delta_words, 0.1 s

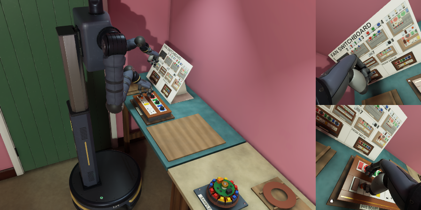R -56 975 1520, 0 100 0, 97 0 26, 24, tips 15 27 124, 24 66 125, 6 67 125, -10 40 66, -21 39 59. L 1 866 1734, 0 100 0, -86 0 -51, 0, tips 21 -44 80, 18 -46 124, 6 -44 75, -10 -40 66, -22 -39 60. Base. Camera 1853, 2 57 82, 100 -3 0

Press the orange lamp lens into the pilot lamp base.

R right 1 down 8 tipaway 0 close 1t500500500i500500500m500499500r500500500l500500500 L right 0t501499500i499498501m500500500r500500500l500500500 B500500500
